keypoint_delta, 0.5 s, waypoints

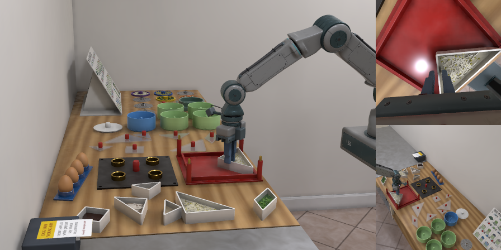R 149 561 1443, 0 100 1, 59 -1 81, 16. Base. Camera 609, 1 30 96, 100 -2 0

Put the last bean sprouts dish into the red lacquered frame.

R566366430505500497492500504
